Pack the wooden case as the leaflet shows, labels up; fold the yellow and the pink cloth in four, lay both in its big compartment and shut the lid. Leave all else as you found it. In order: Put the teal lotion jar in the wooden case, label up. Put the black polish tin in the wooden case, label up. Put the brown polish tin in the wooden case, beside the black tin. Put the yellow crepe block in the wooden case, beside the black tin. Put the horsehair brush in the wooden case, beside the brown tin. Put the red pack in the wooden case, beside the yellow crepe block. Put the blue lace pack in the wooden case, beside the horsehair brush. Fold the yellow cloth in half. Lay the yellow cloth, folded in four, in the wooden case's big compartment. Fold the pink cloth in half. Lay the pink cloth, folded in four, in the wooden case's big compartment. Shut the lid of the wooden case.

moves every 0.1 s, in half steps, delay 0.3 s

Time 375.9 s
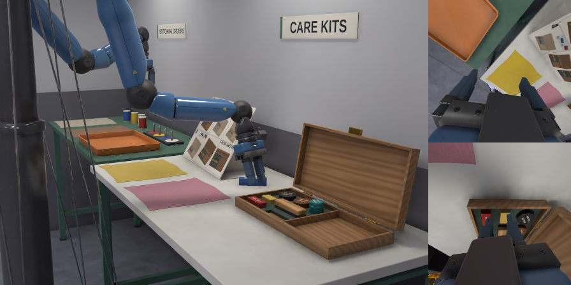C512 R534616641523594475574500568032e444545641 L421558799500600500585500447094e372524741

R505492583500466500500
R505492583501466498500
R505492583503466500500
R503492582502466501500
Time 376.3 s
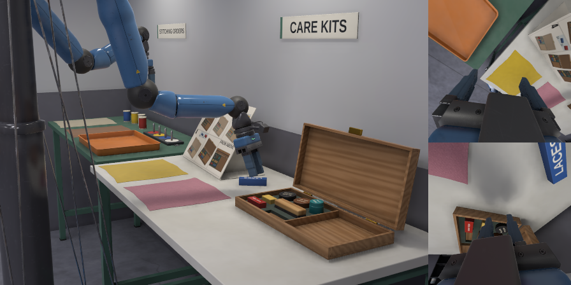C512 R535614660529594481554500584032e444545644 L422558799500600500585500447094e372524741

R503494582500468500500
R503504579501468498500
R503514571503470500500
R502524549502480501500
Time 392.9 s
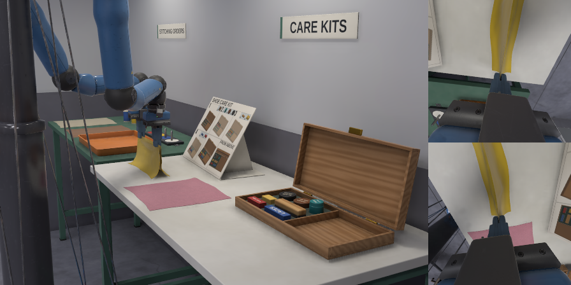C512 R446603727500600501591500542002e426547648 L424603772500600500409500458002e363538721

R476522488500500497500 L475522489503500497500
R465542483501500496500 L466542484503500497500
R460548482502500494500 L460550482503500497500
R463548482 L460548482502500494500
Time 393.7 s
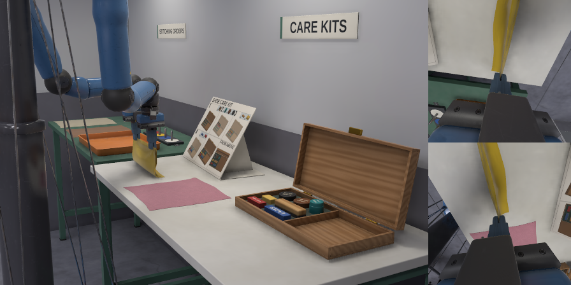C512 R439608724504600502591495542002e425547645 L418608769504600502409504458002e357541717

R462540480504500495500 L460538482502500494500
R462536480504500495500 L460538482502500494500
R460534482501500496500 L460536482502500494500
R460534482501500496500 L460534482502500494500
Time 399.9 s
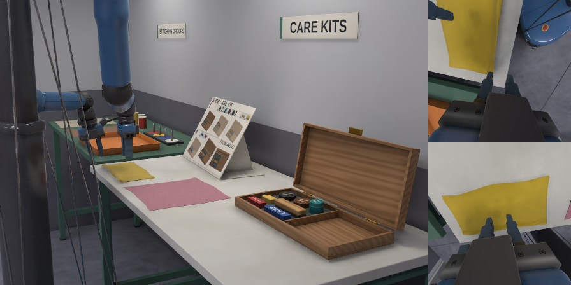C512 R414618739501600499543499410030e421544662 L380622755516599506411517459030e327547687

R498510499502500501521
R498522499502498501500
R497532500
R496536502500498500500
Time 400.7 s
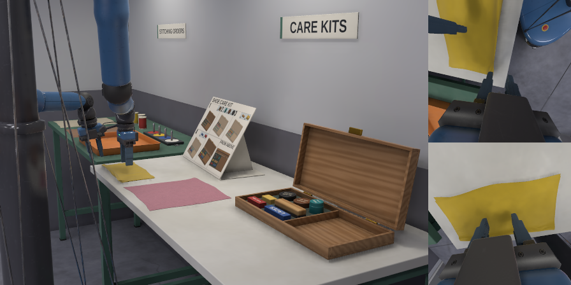C512 R413626740500600500544500410051e421543663 L380622755516599506411517459030e327547687

R501518498
R500514500
R500508500
hold
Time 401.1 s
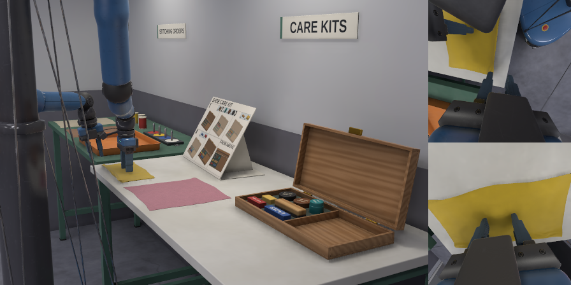C512 R413632740500600500544500410051e420543666 L380622755516599506411517459030e327547687

hold
R500504497500500500495
hold
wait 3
R498504499500500500495
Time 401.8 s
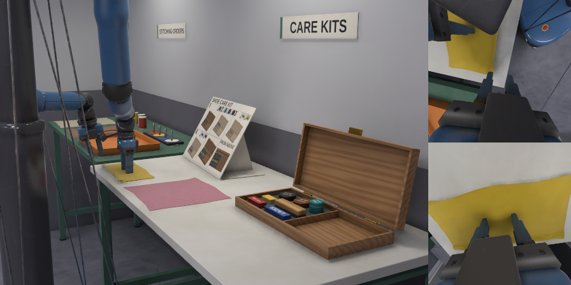C512 R413633740500600501544501410051e420542666 L380622755516599506411517459030e327547687

hold
R501504498500500500495
hold
R501504498500500500495
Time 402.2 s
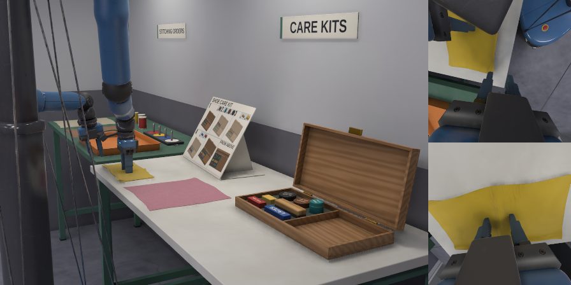C512 R413633740500600501544500410042e420542666 L380622755516599506411517459030e327547687

hold
R500504497500500500495
hold
R500504500500500500495
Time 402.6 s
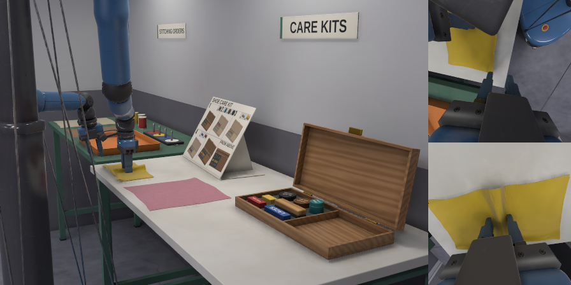C512 R413633740500600501544500410032e420542666 L379622755516599506411517459030e327547687

hold
R500504497500500500495
hold
R501504498500500500495
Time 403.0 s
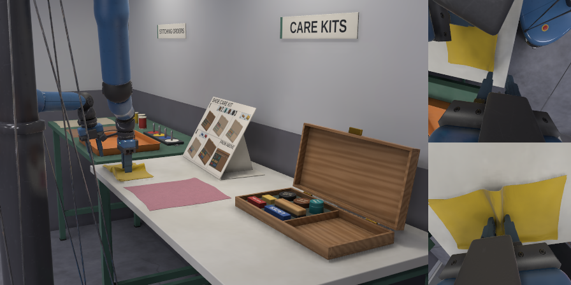C512 R413633740500600501544500410022e420542667 L380622755516599506411517459030e327547687

hold
R500504500499500502496
hold
R500504500500500500497
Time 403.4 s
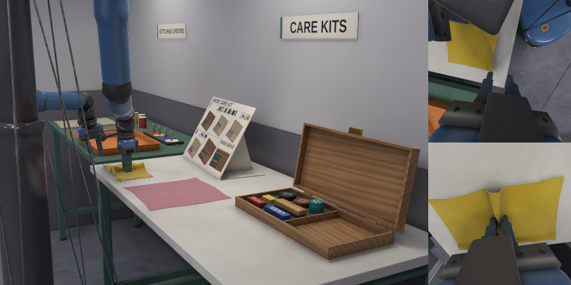C512 R413633740500600501544501410013e420542666 L380622755516599506411517459030e327547687

hold
R500504497500500500497
hold
hold
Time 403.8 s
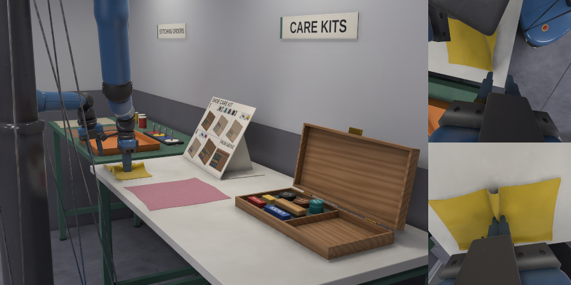C512 R413633740500600500544500410004e420542667 L379622755516599507411517459030e327547687

R500502497500500500505
R500498497
R500492500
R500480500
R500470500
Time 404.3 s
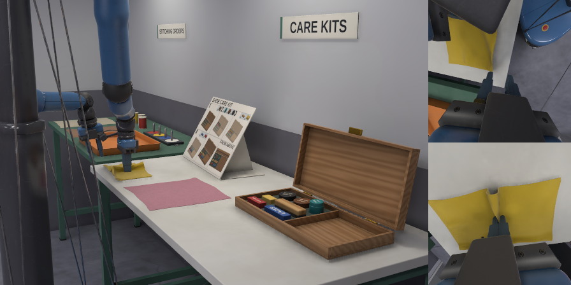C512 R413633740500600501544501410003e420542666 L380622755516599506411517459030e327547687

R500464497
R500460500
R500474500
R500490500
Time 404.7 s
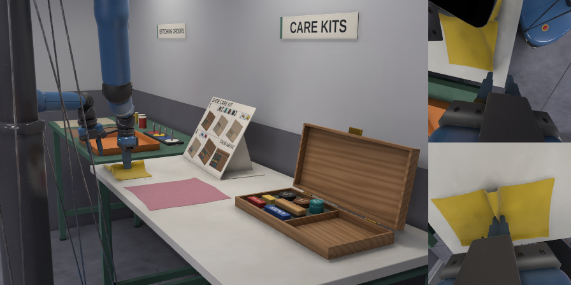C512 R413629739500600501544501410003e421543664 L380622755516599506411517459030e327547687

hold
hold
hold
hold
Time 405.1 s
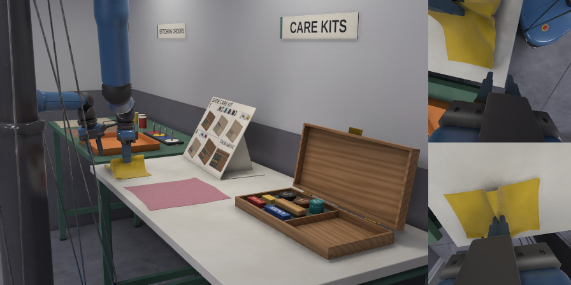C512 R413623739500600500544501410003e421544662 L380622755516599506411517459030e327547687

hold
R500486500
R500470500
R500450500
R500432500
R500422497
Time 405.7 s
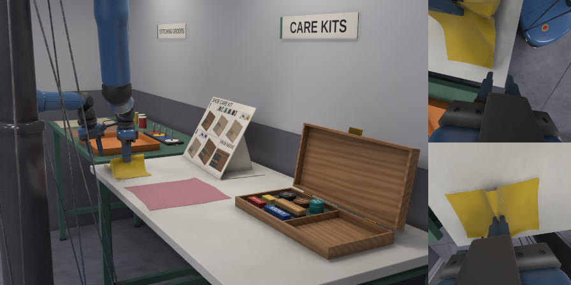C512 R413622740500600501544501410003e421544662 L380622755516599506411517459030e327547687

R503420497498500499500
R512420492497500497500
R530424484494500498500
R552446471493498496500
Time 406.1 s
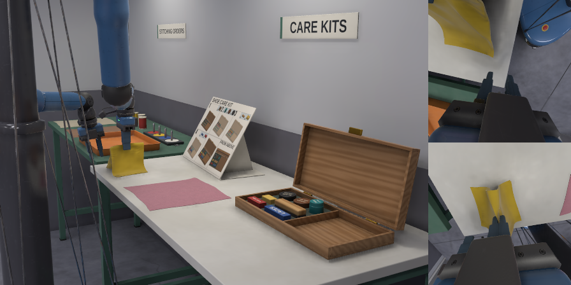C512 R413608739500600501544501410003e421544660 L380622755516599506411517459030e327547687

R567468462491498495500
R556484466493500496500
R535490477494500498500
R516496490
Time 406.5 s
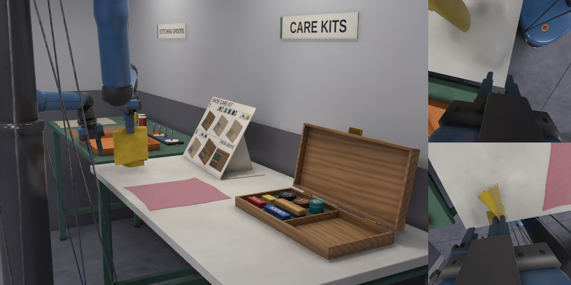C512 R419593736501600498545497411003e422545658 L379622755516599506411517459030e327547687

hold
hold
hold
hold
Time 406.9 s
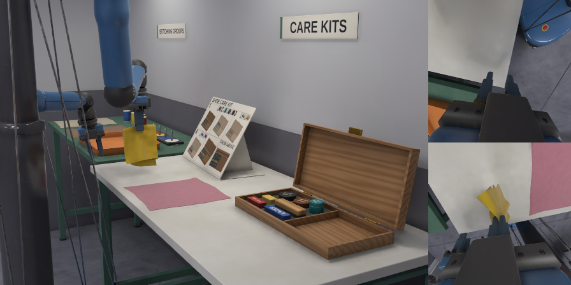C512 R428590731503600494545493411003e424545656 L380622755516599506411517459030e327547687

hold
B502493492
B504479477
B507464461
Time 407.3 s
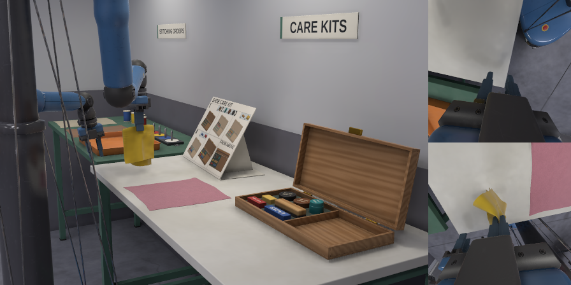C512 R428590731503600494545493411003e424545656 L379622755516599506411517459030e327547687

L511498496500502503500 B508453449
B509447443
B509447443
B508453449
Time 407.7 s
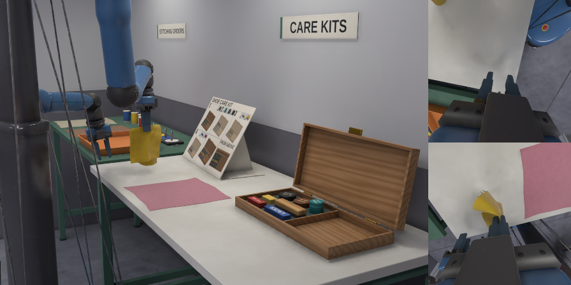C512 R438590725504600493539492408003e432545649 L392622752517598505408518464030e337547686

B506465461
B503481477
hold
hold
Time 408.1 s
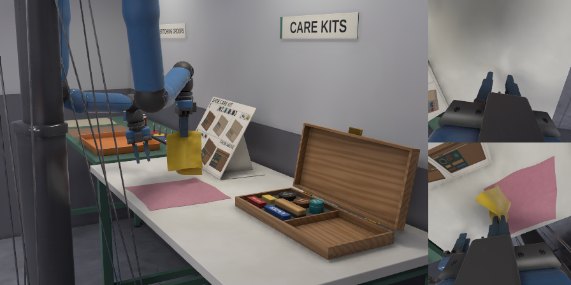C512 R475591700501600493523493403003e452545628 L434622735516599503403516482030e365547682

hold
hold
hold
hold
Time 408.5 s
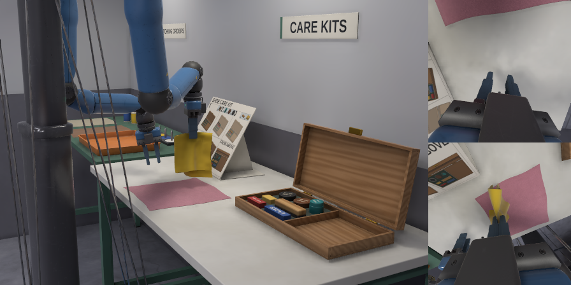C512 R480590694501600493519493402003e455545623 L440622731516599502402516486030e371547680

hold
hold
hold
hold
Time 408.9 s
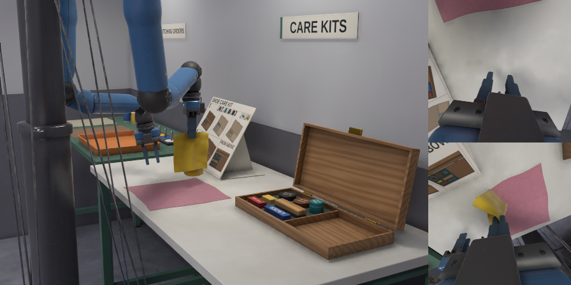C512 R480590694501600493519493402003e455545623 L440622731516599502402516485030e371547680

hold
hold
R510500487
R521498474
